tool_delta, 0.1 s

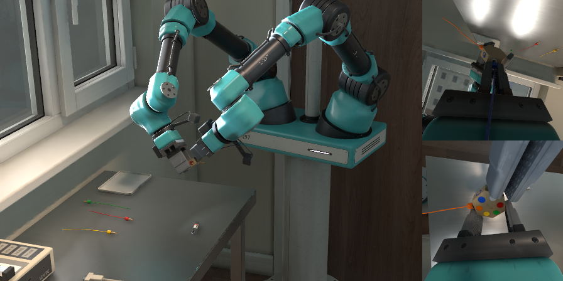R -87 715 1789, 53 77 -36, -18 -31 -93, 45. L -47 665 1773, -62 65 43, -46 15 -88, 8. Camera 1611, -1 34 94, 100 2 0

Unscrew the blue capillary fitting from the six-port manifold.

R500500500500500500490 L501506500500499449492
